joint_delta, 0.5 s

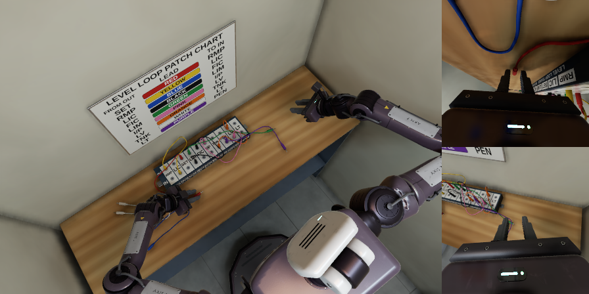R joints 102 101 -113 118 -36 -3 -97, 499 -381 237, 66 24 -71, 34 -94 0, 29. L joints 71 42 -113 76 -26 30 39, 499 113 20, -2 -69 -72, 100 -3 0, 22. Torso joints 860. Base. Camera 140 148 1319, 34 -17 -93, -57 -82 -5

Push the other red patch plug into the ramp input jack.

R500499501500499500501500 L489495501488507502495479 B500500500
